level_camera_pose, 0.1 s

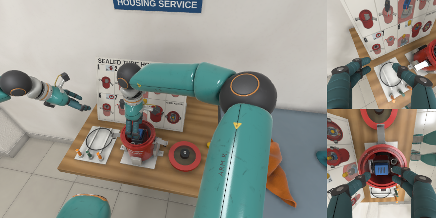R -110 539 404, -5 100 1, -19 0 -98, 47, tips 0 -33 146, 12 32 146, -12 31 146. L -334 510 503, 36 82 45, 77 1 -63, 48, tips 0 33 146, 12 -32 147, -12 -32 147. Base. Camera 702, -2 74 68, 100 3 0
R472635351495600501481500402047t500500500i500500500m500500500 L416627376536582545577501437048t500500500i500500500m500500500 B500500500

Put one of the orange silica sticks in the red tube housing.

R477633352499600505494505400048 L416629373531587538573504432040t500495500i500505500m500505500
